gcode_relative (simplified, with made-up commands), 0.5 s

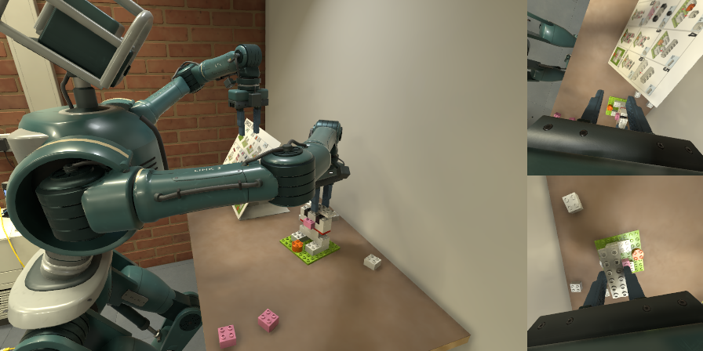R 555 -40 900, -1 0 -100, -96 -28 1, 31. L 406 163 1077, 0 0 -100, 96 28 0, 40. Base. Camera 191 -659 1287, 28 88 -39, 95 -30 0

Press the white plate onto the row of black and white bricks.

T1 G91 G1 X1.1 Y0.0 Z-4.2 A0.0 B0.0 C0.0 S20.3
